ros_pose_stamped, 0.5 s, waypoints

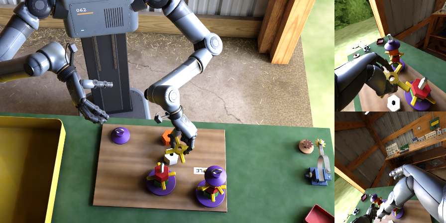R 551 -18 493, 20 87 -45, 96 -26 -7, 96, tips 17 -13 122, 29 106 123, 6 107 125, -18 107 121. L 611 227 200, 29 -24 -92, -49 -87 8, 21, tips 16 -20 124, 26 -69 125, 6 -45 64, -13 -42 57. Camera 1337 1 1750, -49 11 -86, 17 99 3
right_pose: {position: {x: 0.5511, y: -0.0181, z: 0.4927}, orientation: {x: -0.686, y: -0.503, z: -0.397, w: 0.345}}
right_gripper: {position: 0.0960}
right_thumb: {thumb_x: 0.0168, thumb_y: -0.0127, thumb_z: 0.1219}
right_index: {index_x: 0.0291, index_y: 0.1060, index_z: 0.1235}
right_middle: {middle_x: 0.0056, middle_y: 0.1070, middle_z: 0.1246}
right_ring: {ring_x: -0.0180, ring_y: 0.1068, ring_z: 0.1211}
left_pose: {position: {x: 0.6113, y: 0.2266, z: 0.1995}, orientation: {x: 0.951, y: -0.241, z: 0.175, w: 0.084}}
left_gripper: {position: 0.0205}
left_thumb: {thumb_x: 0.0163, thumb_y: -0.0199, thumb_z: 0.1238}
left_index: {index_x: 0.0255, index_y: -0.0688, index_z: 0.1248}
left_middle: {middle_x: 0.0056, middle_y: -0.0450, middle_z: 0.0635}
left_ring: {ring_x: -0.0135, ring_y: -0.0420, ring_z: 0.0568}

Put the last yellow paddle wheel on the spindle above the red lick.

right_pose: {position: {x: 0.5512, y: -0.0184, z: 0.4928}, orientation: {x: -0.686, y: -0.504, z: -0.397, w: 0.345}}
left_pose: {position: {x: 0.6206, y: 0.1881, z: 0.2387}, orientation: {x: 0.942, y: -0.274, z: 0.173, w: 0.089}}
left_gripper: {position: 0.0050}
left_thumb: {thumb_x: 0.0185, thumb_y: -0.0310, thumb_z: 0.1222}
left_index: {index_x: 0.0245, index_y: -0.0583, index_z: 0.1221}
left_middle: {middle_x: 0.0056, middle_y: -0.0451, middle_z: 0.0635}
left_ring: {ring_x: -0.0132, ring_y: -0.0412, ring_z: 0.0572}
